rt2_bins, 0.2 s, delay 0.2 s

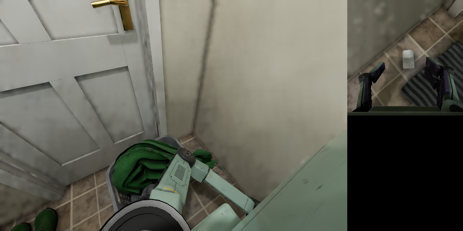R 61 -469 184, -28 -37 -89, -76 65 -3, 95. Head -30 44. Camera 227 -41 1038, 62 -36 -69, -50 -87 0

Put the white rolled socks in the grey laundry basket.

0 128 128 128 128 128 128 53 128 128
